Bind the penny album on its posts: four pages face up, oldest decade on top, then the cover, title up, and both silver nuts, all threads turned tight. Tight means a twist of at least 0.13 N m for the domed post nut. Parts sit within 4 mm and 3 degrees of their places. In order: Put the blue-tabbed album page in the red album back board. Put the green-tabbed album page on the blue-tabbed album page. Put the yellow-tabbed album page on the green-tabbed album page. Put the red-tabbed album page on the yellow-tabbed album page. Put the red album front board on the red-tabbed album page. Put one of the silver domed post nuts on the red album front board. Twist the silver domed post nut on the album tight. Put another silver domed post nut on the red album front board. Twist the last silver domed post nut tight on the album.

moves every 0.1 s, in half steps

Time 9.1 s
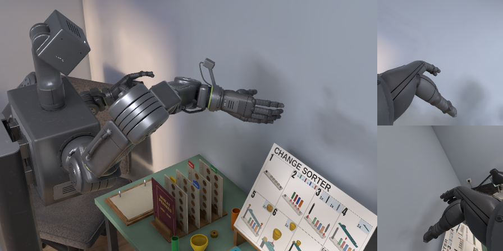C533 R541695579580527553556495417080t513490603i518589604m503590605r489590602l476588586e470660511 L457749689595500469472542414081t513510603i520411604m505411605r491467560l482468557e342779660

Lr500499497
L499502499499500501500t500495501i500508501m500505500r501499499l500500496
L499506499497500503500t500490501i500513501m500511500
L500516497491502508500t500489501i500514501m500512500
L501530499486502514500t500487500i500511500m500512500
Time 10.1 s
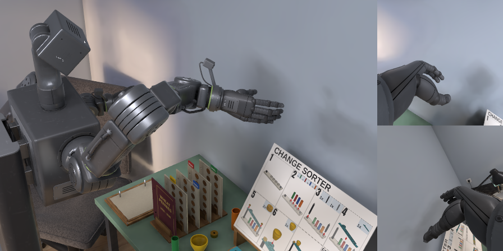C533 R541695579580527553556495417080t513490603i518589604m503590605r489590602l476588586e470660511 L459762689593513464463515408033t513484605i520439606m505438605r492466556l482468550e339776663

L507566499467506532500t500491500i500506500m500505500
L507564499469506534500t500497500i500504500m500505500
L508566500469506534500t500496500
L508566500470504532500t501494498i500505498m500505498r500500499
L507566501469504531500t500499500i500501500m500501500e515480547
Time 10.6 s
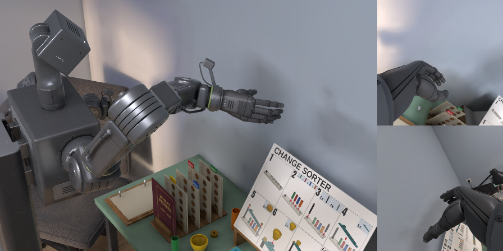C533 R541695579580527553556495417080t513490603i518589604m503590605r489590602l476588586e469660511 L461778688586525456459483410016t513475604i520447605m505446605r492466556l482468550e341773671

L506564500469504531500t500499500
L506566500469504534500
L508566500469504534500
L508566500469506534500
L508566500469506531500
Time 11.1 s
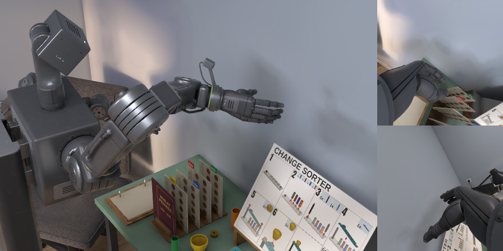C533 R541695579580527553556495417080t513490603i518589604m503590605r489590602l476588586e470660511 L463793688577533446464452420015t513475604i520447606m505446605r492466555l482468550e346769681

L506566500469506531500
L507564499472506528500
L509560494477508520500
L511556489487508507500
L513552482497512492500
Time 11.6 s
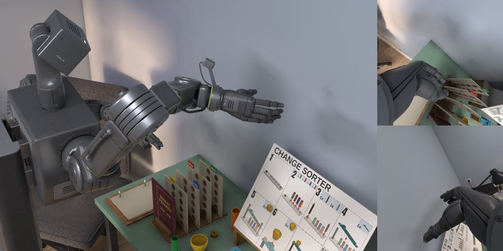C533 R541695579580527553556495417080t513490603i518589604m503590605r489590602l476588586e469660511 L465808687568533435471431434015t513475604i520447606m505446605r492466555l482468550e353769688

L514546477507514479500
L516542473511516469500
L517540472514516463500
L517540472516516462500
L517542475519514462500
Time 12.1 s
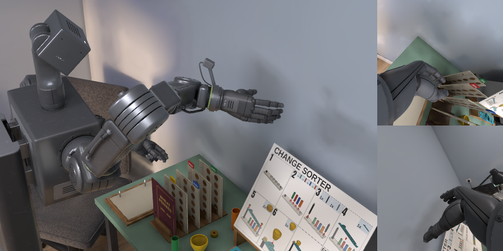C533 R541695579580527553556495417080t513490603i518589604m503590605r489590602l476588586e469660511 L469817682566523429448445434015t513475604i520447606m505446605r492466555l482468550e356775683

L517542475519514462500
L519542473519516462500
L517540472517516460500
L519540470517516460500
L519540470517516460500
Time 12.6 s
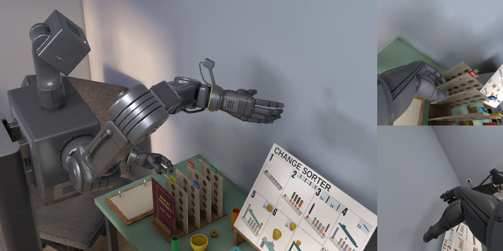C533 R541695579580527553556495417080t513490603i518589604m503590605r489590602l476588586e469660511 L473827676563514423428472436015t513475604i520447606m505446605r492466555l482468550e365790664

L517538472519516462500
L516534473516514465500
L513526479514510472500
L507518484509508480500
L503510492506504489500
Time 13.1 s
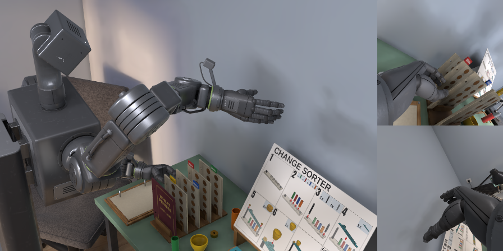C533 R542695579580527553556495417080t513490603i518589604m503590605r489590602l476588586e469660511 L476833671558507419419497442015t513475604i520447606m505446605r492466555l482468550e379796655

L501504496
hold
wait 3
L497500500
L496500499
hold
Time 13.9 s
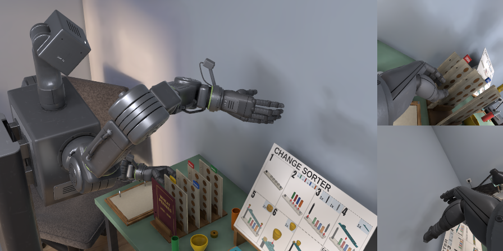C533 R542695579580527553556495417080t513490603i518589604m503590605r489590602l476588586e469660511 L477834670557507418418500443015t513475604i520447606m505446605r492466555l482468550e381796655

hold
hold
L500498497
L504498493
L510498484
L516500476501502499500
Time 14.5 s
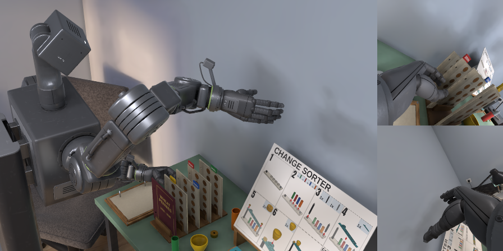C533 R542695579580527553556495417080t513490603i518589604m503590605r489590602l476588586e469660511 L477834669557507418418500443015t513475604i520447606m505446605r492466555l482468550e381796654

L519500470
L519500470
L514498477
L509498486t500498500i500504500m500503500
L503498492t500496500i500506500m500505500
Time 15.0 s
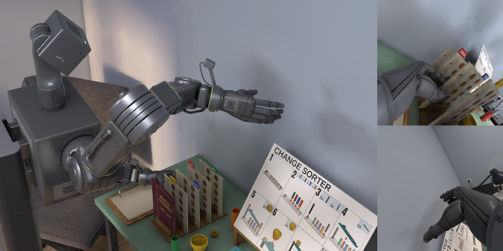C533 R542695579580527553556495417080t513490603i518589604m503590605r489590602l476588586e469660511 L481834664557507418418500443015t513474604i520447606m505447605r492466555l482468550e383797652

L501500496t500496500i500506500m500506500
L500500497t500496500i500507500m500506500
L500500497t500496500i500507500m500506500
L500498497t500496500m500506500
Lt500498500m500503500
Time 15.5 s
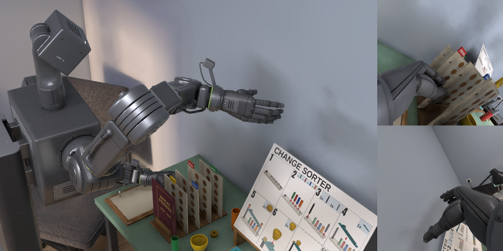C533 R542695579580527553556495417080t513490603i518589604m503590605r489590602l476588586e469660511 L482834663557507418418500443002t513470605i520456606m505455606r492466555l482468550e383797651

Lt500492497i499505498m500503498
L499498499t502484494i498506497m499505496r500500497l501499498
L497496500t502479491i498509496m499507495
L494490503
L489480511t503479491i497509496m499508496r500500498l501500498e482496515
L483472523r500500498
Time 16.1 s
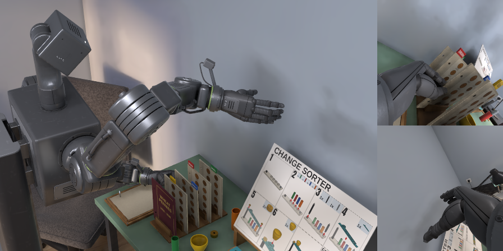C533 R542695579580527553556495417080t513490603i518589604m503590605r489590602l476588586e469660511 L481833663557507418418500443000t513469604i521459605m505457604r492466552l483467548e382797652

L472464539r500500498l500500498
L460462556
L447464572r500500498l500500498
L439466583
L436470589499500501500
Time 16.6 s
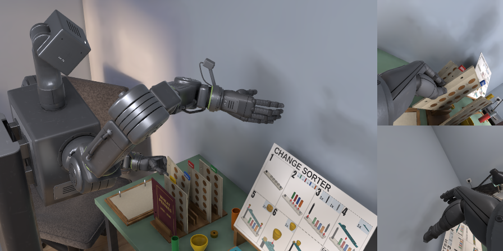C533 R542695579580527553556495417080t513490603i518589604m503590605r489590602l476588586e469660511 L472825676557507418418500443000t512469604i518458605m503457604r492466549l482467545e374794659

L436474589497500503500m501507497r499499498l500499498
L440480573493500507500
L446484554489500514500
L455490528483500523500
L460496511480500528500e450470529
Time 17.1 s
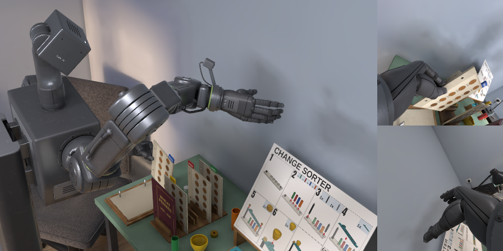C533 R541695579580527553556495417080t513490603i518589604m503590605r489590602l476588586e469660511 L460821691556507418418490443000t512469604i518458605m505457605r491465548l482466543e366789667

L466500500477498534500t503479491r500499499l500499499
L466504494476498535500
L468504493476498535500
L468504493474500534500
L468504493474500537500
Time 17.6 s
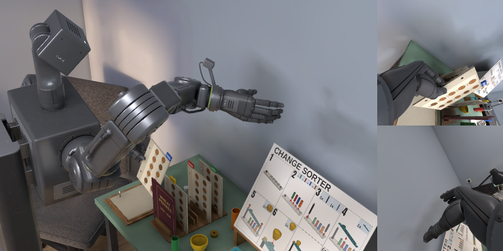C533 R541695579580527553556495417080t513490603i518589604m503590605r489590602l476588586e469660511 L452822691555507417426459447000t512469604i518458605m505457605r491464547l482465542e355781674

L469504491474498537500
L472508491474498537500
L476514493476498535500
L479522493476500535500
L483528494476500535500
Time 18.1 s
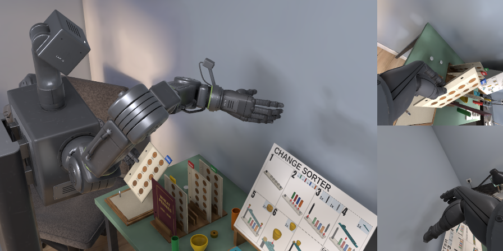C533 R541695579580527553556495417080t513490603i518589604m503590605r489590602l476588586e469660511 L446825689555506417442431457000t512469604i518458605m505457605r491464547l482465542e351773681

L484534493474500537500
L486536494476498538500
L487536493476498538500
L487538493477498537500
L487538493476498535500
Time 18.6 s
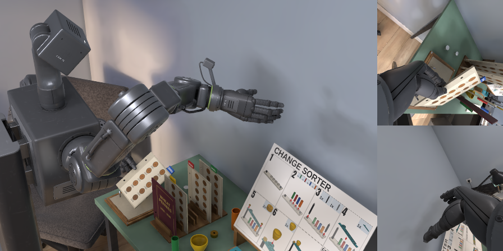C533 R541695579580527553556495417080t513490603i518589604m503590605r489590602l476588586e469660511 L444833688554505416466410472000t512469604i518458605m505457605r491464547l482465542e355771687

L487538493476500535500i499508497r500499500
L487536493474500537500
L487536493476500535500
L489532494479498532500
L489528494481498530500
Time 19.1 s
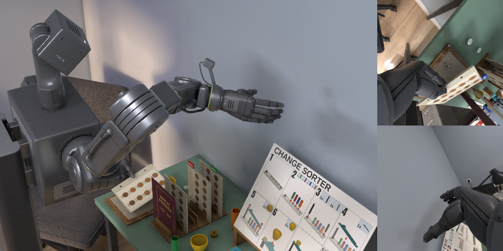C533 R541695580580527553556495417080t513490603i518589604m503590605r489590602l476588586e469660511 L441842687554504416491401490000t512469604i520458605m505457605r492464547l482465542e362773689

L492520494487500521500
L494512494491500514500
hold
L499502499
Lt504478491
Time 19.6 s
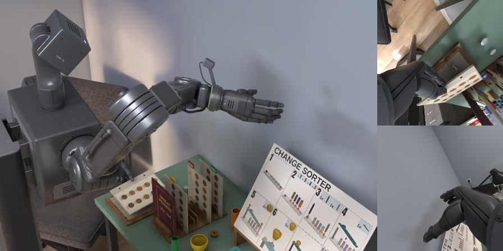C533 R541695579580527553556495417080t513490603i518589604m503590605r489590602l476588586e469660511 L440845686554504416502400497000t512469604i520458605m505457605r492464547l482465542e365774689

hold
hold
hold
hold
hold
L500498497
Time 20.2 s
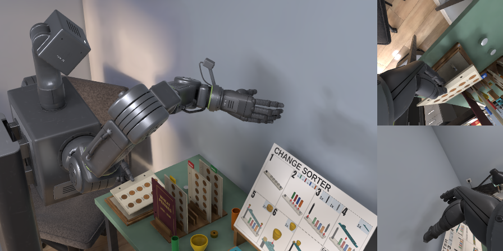C533 R541695579580527553556495417080t513490603i518589604m503590605r489590602l476588586e469660511 L440845686554504416502400497000t512469605i520458605m505457605r492464547l482465542e365774689

hold
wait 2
L499498499499500501500
L499500499
L499502499496502504500
L499504499497502508500
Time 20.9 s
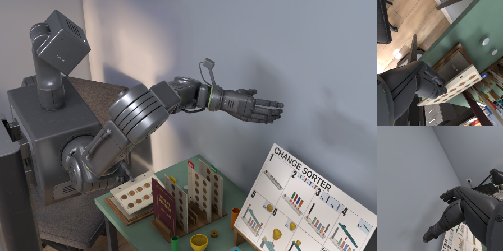C533 R541695579580527553556495417080t513490603i518589604m503590605r489590602l476588586e469660511 L440845686553504415504400498000t512469605i520458605m505457605r492464547l482465542e366774689

L499506499499502513500
L499508499506500517500
L499506499514500520500e500480520
L499504499524500521500
L497502497528502523500
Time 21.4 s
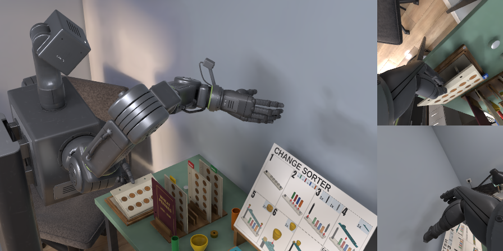C533 R541695579580527553556495417080t513490603i518589604m503590605r489590602l476588586e469660511 L440847686552519416518402489000t512469604i520458605m505457605r492464547l482465542e367771692

L499502499531500523500t505478490i498508497
L500502497532500521500
L501502496532500521500
L501504496532500521500
L500506497532500521500
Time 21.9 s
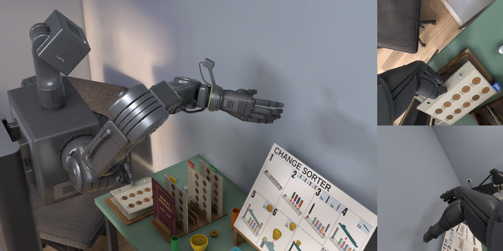C533 R541695579580527553556495417080t513490603i518589604m503590605r489590602l476588586e469660511 L440849686546547424534412466000t513468604i521456606m505457606r492464547l482465542e366766696

L500506497532500521500t502484493i498508497m500507496
L499506499528500520500t501494498i499503499m500502499
L497506500524500516500t500499500i499501500m500498500
L496504501520500514500t500499500i499500500m500497500
L496502501517500511500i499501500m500498500
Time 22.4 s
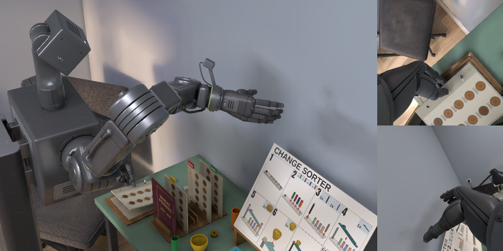C533 R541695579580527553556495417080t513490603i518589604m503590605r489590602l476588586e469660511 L439850687539566435544425451006t513473605i520455607m505455605r492464547l482465542e368765698

L494500503514500511500t500497499i499500500
L494500503513500510500t500498499i500498500m499497501
L494500503510500507500t500500498i499494498m500494500r500500501l500500502
L494500503508500506500i500491500r500502505l500501503
Li501492500r500501504l501502505
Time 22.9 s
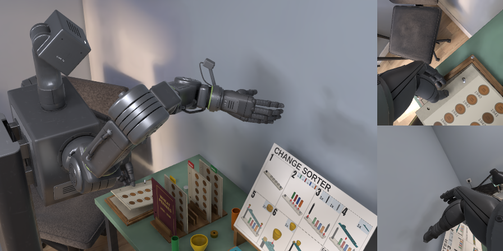C533 R542695579580527553556495417080t513490603i518589604m503590605r489590602l476588586e469660511 L439850688535573441549432445014t513476604i519449606m505450605r492465549l482465544e369765698

Li501497500r500502506l500501503
Li500501499l501502503
Lt499498500r500501504l500501502
L499500499t499497500r500500502l501501502
hold
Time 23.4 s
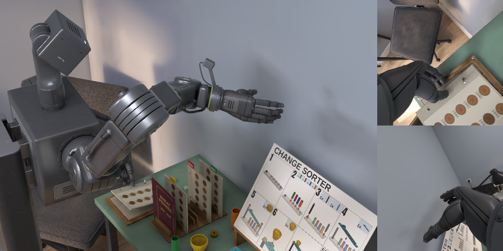C533 R541695579580527553556495417080t513490603i518589604m503590605r489590602l476588586e469660511 L438850688535573441549433445014t513476604i520449605m505449605r492466555l482468549e369765698

L500500497497500497500t499497500l500500501
L500500494494500497500t499497500
L501500493490500493500l500500501
L503498492486502491500t499497500
L506498492484500490500
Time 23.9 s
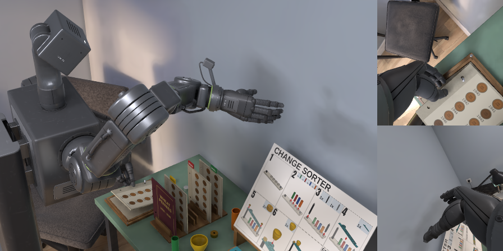C533 R541695579580527553556495417080t513490603i518589604m503590605r489590602l476588586e469660511 L439850687537568437546427449011t512473604i520449605m505449605r492466555l482468550e368765698

L506498492484500490500
L504498493487500490500
L503498494490500493500i500502500m500503500
L501500496494500494500t501501500i500504500m500505500
L500500497496500496500m500505500
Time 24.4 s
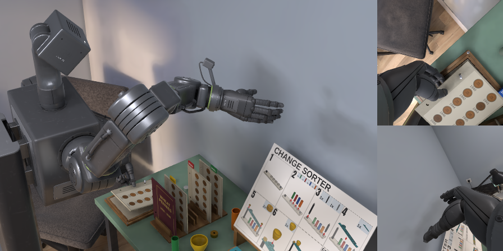C533 R541695579580527553556495417080t513490603i518589604m503590605r489590602l476588586e469660511 L440850686541560431541421455008t512473604i520452605m505452606r492466555l482468550e368765697

L499498499496500496500i500504500m500505500
L499498499494500497500i500504500m500505500
L499498499494500497500i500504500
L499498499494500497500t500497500i500501500m500502499
L497498500492500494500t501489497i499503498m500504497r500500499l500499499
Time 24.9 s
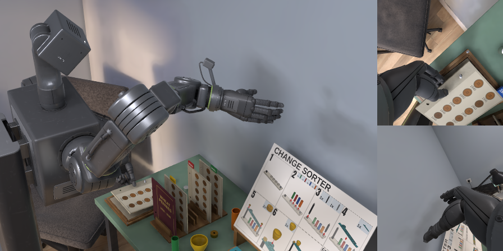C533 R541695579580527553556495417080t513490603i518589604m503590605r489590602l476588586e469660511 L440849686543556429539418459004t513473605i520456605m505457605r492466555l482468550e367765697

L497498500489500491500t502482494i498506497m499507495r500500497l501500498
L497496500486500489500t502481493i498507496m499508495
L497496500486500489500i498508497m499509495l501500498
L499496501487500490500m499510495r500500498l501500498
L499498501487500490500i499507497r500500498
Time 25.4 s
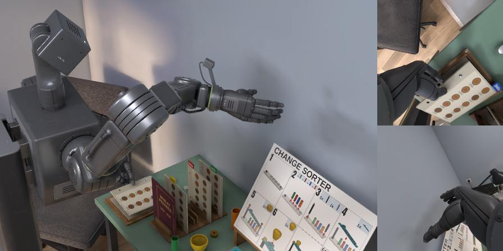C533 R541695579580527553556495417080t513490603i518589604m503590605r489590602l476588586e469660511 L440848686546545424533411468000t512470604i518458604m503458605r492466552l483467547e366765697

L499498501490500493500r500500498l500500498
L497498500493500496500
Lr500500498l500500498
L497498500
hold
Lt502483494r500499498l500499499
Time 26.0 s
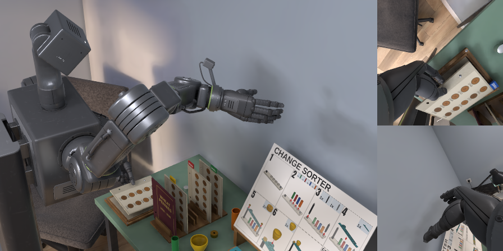C533 R541695579580527553556495417080t513490603i518589604m503590605r489590602l476588586e469660511 L440848686547541422530409471000t512470604i519458604m502458605r492466549l483467544e366766696

hold
hold
hold
hold
hold
L499498499500502500500t502483493m503510494r499499499l500499499
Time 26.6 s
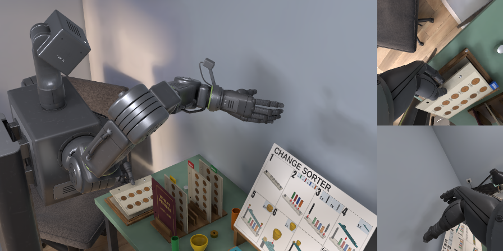C533 R541695579580527553556495417080t513490603i518589604m503590605r489590602l476588586e469660511 L440848686547541422530409471000t511470604i519458604m501458605r492465548l482466544e366766696

L499500499501504499500
L499500499504504499500
L499500499506504497500
L499502499508502497500
L499502499511502500500
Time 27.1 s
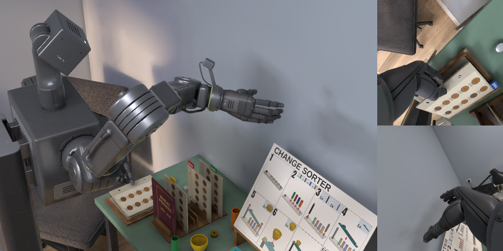C533 R541695579580527553556495417080t513490603i518589604m503590605r489590602l476588586e469660511 L440849686546543422528410467000t511470604i519458604m502458605r491465547l482465543e365766696

L500504497516502504500
L500504497523500511500
L499504496527500516500
L500502497528500517500
L497502500525500517500t501491497i499503499m502507496
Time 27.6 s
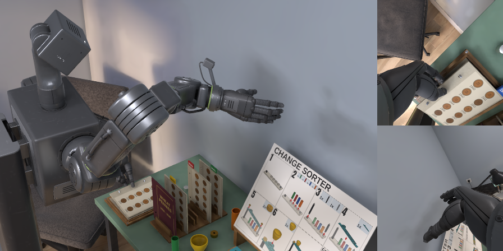C533 R541695579580527553556495417080t513490603i518589604m503590605r489590602l476588586e469660511 L440850686541560431536420452000t511471604i519458604m502458605r491465547l482465543e366764697

L496500501521500516500t500499500i500501500m500501500
L493500504518500513500t500501500i500499500m500499500
L493498507517500511500t500501500i500498500m499499500
L493498507514500509500t501498499i500500499m500500499
L496498504510500507500t500498499i500499500m500499499
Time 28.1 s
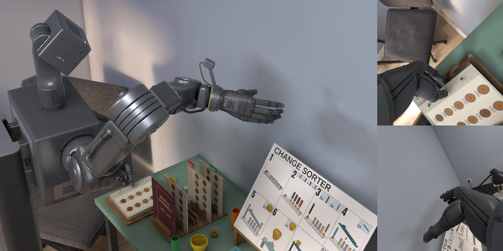C533 R541695579580527553556495417080t513490603i518589604m503590605r489590602l476588586e469660511 L439850688535572440542430442006t511475605i519457604m501456605r491465547l482465543e367764698

Lt501498499i500496500m500495499r500500501l500500501
L497498500503500503500m500494499
Lm500496500
Lt501498500m500499501r500500501
hold
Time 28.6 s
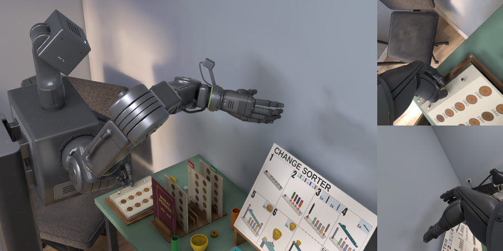C533 R541695579580527553556495417080t513490603i518589604m503590605r489590602l476588586e469660511 L438850688534573441544432441010t512474604i519453604m501451605r491465548l482465544e368765698

Lm500501500
L500500500
L501500499
L503500500
L504500499e507498504
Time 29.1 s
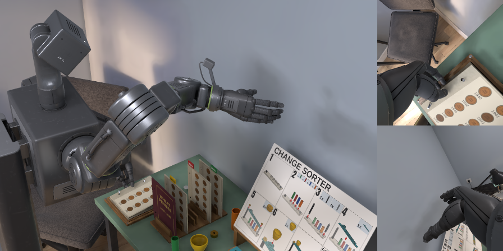C533 R541695579580527553556495417080t513490603i518589604m503590605r489590602l476588586e469660511 L439851688534573441544432441008t512473604i519452604m501452605r491465549l482465544e368765698

L504500499
L504498499
Lm501499500r500500502l501501502
Lt500499500i501498501m502498500r500500503l500501503
L499500499m502498500r500500503l500500503
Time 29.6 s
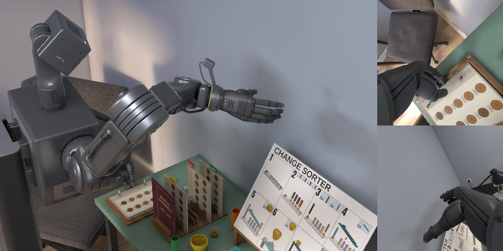C533 R541695579580527553556495417080t513490603i518589604m503590605r489590602l476588586e469660511 L439850688534573441544432441009t512472604i519452604m503451605r491465551l482466546e369764698

Li501498501r500499503l500500503
Lm502499500r500500502
Li500499500
L499496499499500499500r500500501l500500501
L499490501497500497500r500500501
